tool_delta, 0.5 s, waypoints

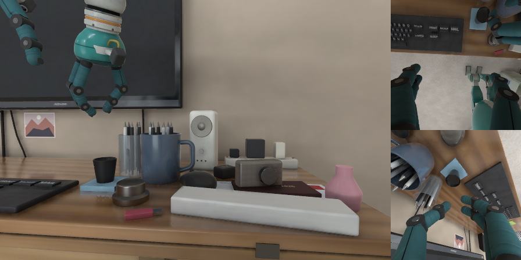R -202 -32 426, -24 90 35, -68 10 -72, 18, tips 0 -18 146, 12 17 147, -12 17 147. L -310 -97 310, 0 100 0, 100 0 -10, 126, tips 0 75 145, 12 -74 147, -12 -74 147. Camera 147, 0 4 100, 100 0 0

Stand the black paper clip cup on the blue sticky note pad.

done
